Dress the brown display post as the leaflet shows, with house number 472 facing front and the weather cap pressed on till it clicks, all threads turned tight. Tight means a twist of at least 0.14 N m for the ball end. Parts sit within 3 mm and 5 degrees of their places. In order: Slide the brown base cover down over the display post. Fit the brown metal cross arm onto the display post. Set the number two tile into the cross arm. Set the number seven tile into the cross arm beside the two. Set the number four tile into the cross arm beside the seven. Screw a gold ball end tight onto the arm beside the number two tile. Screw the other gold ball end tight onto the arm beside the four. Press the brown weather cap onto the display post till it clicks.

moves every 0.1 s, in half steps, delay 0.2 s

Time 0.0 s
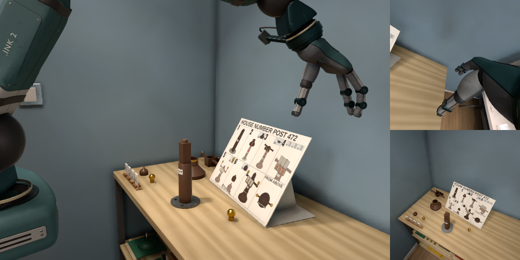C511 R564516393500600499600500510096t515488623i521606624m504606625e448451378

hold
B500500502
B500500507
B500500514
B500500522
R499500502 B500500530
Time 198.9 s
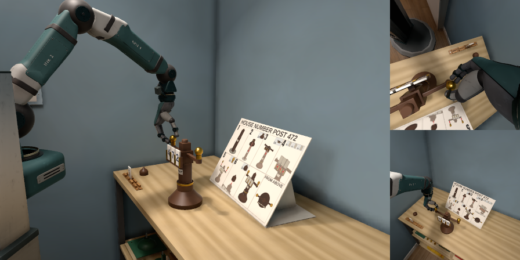C511 R478557519553580471430560538030t515524624i524569625m507569625e413457474

R502500487500404500500
R502500492499424502500
R502500496499456502500
hold
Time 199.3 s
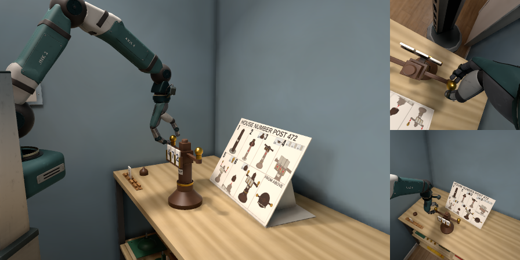C511 R478557518558580517424560477030t515524624i524569625m507569625e410454469

hold
hold
Rt500504500i500496500m500495500
R500498500500502500500
R499498502500504500500t500504500i500496500m500495500
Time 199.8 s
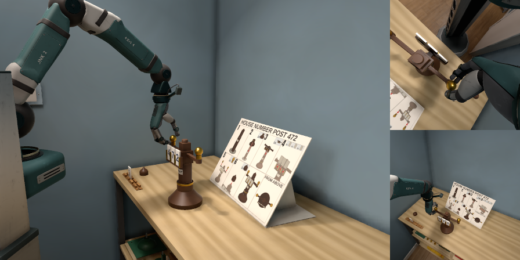C511 R478557518553580528429560463030t515524624i524569625m507569625e410453469

R499500502500506500500t500504500i500495500m500495500
R497500501500510500500t500499500m500495500
R499500502500518500500t500501500i499500500m500499500
R500500504500538500500t500507498i499499499m499498498
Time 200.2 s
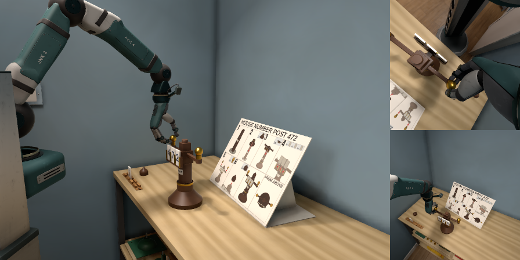C511 R478557518554580526428560464021t515528625i524564625m507564626e410453469

R498500508500560500500t501513497i499497499m499496498
R499500511501586498500t502515496i500495498m500494497
R500500513501606498500
R505502513500614500500i499494499m500494498
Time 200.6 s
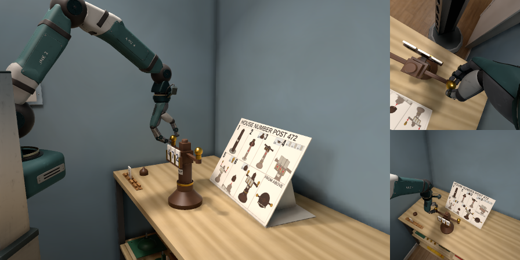C511 R478557518559580511421560485019t514529624i523563625m506563625e411454470

R507502512500614500500
R508500511500616500500i498493498
R509500509501616498500
R511500505501616498500
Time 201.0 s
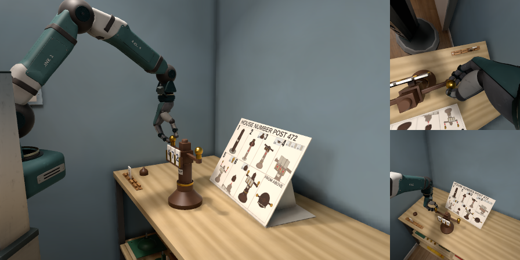C511 R478557519549580466434560545018t515529624i524563625m506562625e414458475

R512500503500616500500
R513500502500616500500
R513500500500616500500
R512500497501616498500
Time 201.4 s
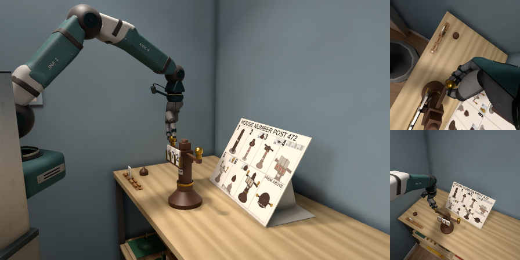C511 R479557519508580440489560579018t514529624i524563625m506561625e419462476

R509500495501616498500
R508500493500616500500
R506500492500616500500
R503500490500614500500
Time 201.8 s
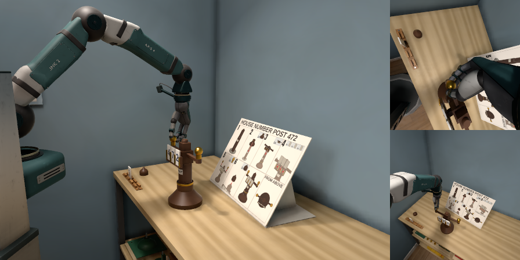C511 R480557519461580454552560560018t514529624i524563625m506561625e422463475

R501500489500616500500
R496500489500616500500t504514497i499495499m500496499
R494500490500616500500
R492500489500616500500
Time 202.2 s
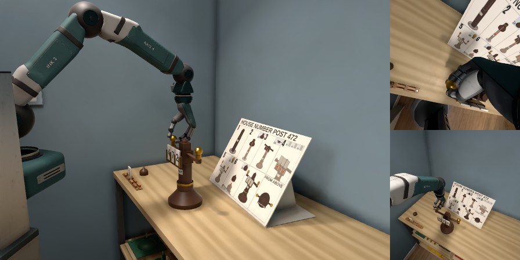C511 R480557518440580499580560502018t514529624i524562625m506561625e422460470

R491502491500612500500
R490502493500596500500i499493498
R489502495499576502500
R492502498499544502500
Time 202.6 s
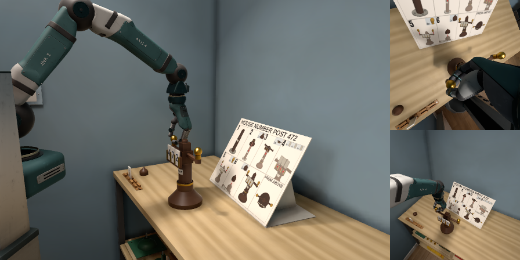C511 R480557517459580544555560442017t515530624i524564625m506562625e417456467

hold
hold
hold
R500502500t502507498i499496499m500498499
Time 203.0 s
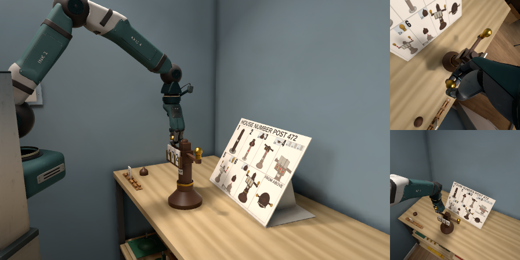C511 R479557517476580555531560427017t515530624i524563625m506561625e414454466

R501504498500498500500t500499500i500499500m500499500
R503502499500492500500t500498500i500502500m500502500
R503502499500482500500t500497500i500505500m500505500
R505500503500462500500t500496500i500507500m500508500
R507500503500440500500i500504500
